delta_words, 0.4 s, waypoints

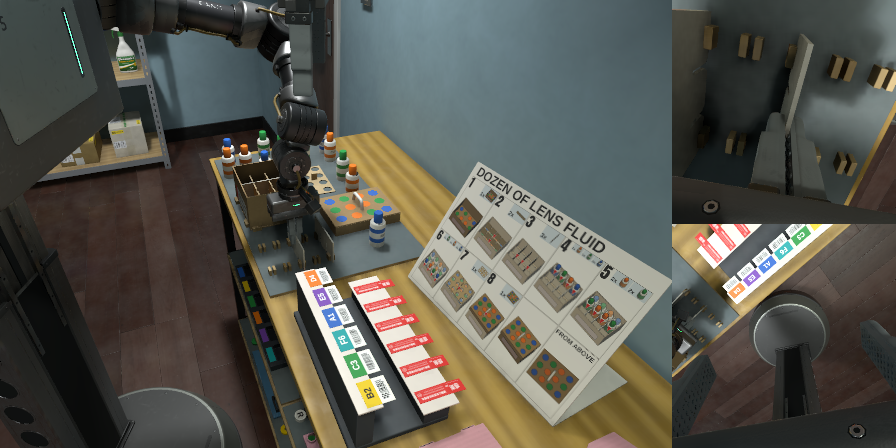R -29 168 554, 0 100 0, -9 0 -100, 110. L -92 669 895, 0 100 0, -93 0 -37, 2. Base. Camera 730, 0 58 82, 100 -1 0

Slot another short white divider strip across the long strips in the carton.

L up 36 away 1 ccw 1 close 2 B500500500
